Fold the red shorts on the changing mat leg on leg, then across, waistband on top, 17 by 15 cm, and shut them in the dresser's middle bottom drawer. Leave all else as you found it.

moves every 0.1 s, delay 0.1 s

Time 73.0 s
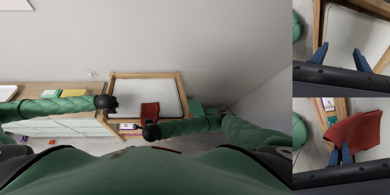C557 R500676304498590545496455589007e624648298 L440666336500594534500466594064e319596287 E500556

R501493502495500499500
R501491506495500499500
R500490509496500500500e500492511
R501490511495500500500
R501490512494500500500
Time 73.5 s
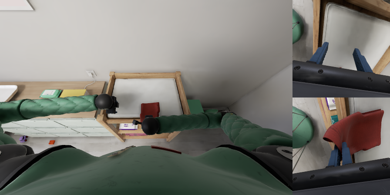C557 R500673307498593536496464593007e623647301 L440666336500594534500466594064e319596287 E500556

R501491512493500500500
R501491512491500500500
R501492514489500499500
R500493515488500499500
R500494516487500499500e500485519
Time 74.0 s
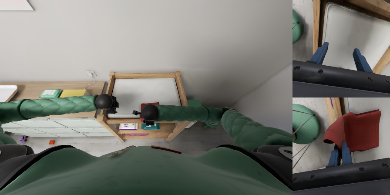C557 R500669314499598521496479598007e623643305 L440666336500594534500466594064e319596287 E500556

R501495516486500499500e502476527
R501498516485500500500e503473527
R501501516484500500500e502476523
R501502517483500499500e498484516
R500503515483500499500e494493510
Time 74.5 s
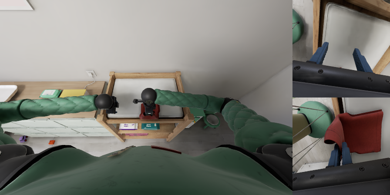C557 R500667323500600493495507600006e624632317 L440666336500594534500466594064e319596287 E500556

R500504514484500499500e495490513
R500505513485500500500e496485517
R500504512486500500500e494489513
R501505511488500499500
R501505510489500499500
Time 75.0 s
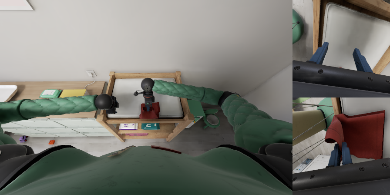C557 R500670331501593464496536593006e622627323 L440666335500594534500466594064e319596287 E500556

R501506508490500499500
R501506508491500500500e491500507
R500506507491500500500e492495510
R500506506492500500500e492493510
R501505505494500500500e493494509
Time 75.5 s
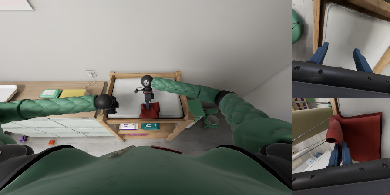C557 R500674337502584446496554584006e618626326 L440666335500594534500466594064e319596287 E500556

R501503502497500500500e495497506
hold
R501498499500500500500
hold
hold
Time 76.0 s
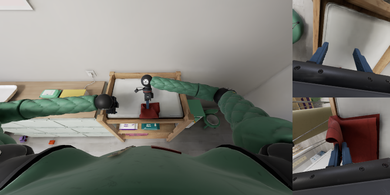C557 R500676338502581442496558581006e617625327 L440666335500594534500466594064e319596286 E500556

R501502501498500499500
R502504503495500499500
R502506505494500499500e492499505
R502506505494500500500e492495508
R502507505495500500500e492494509
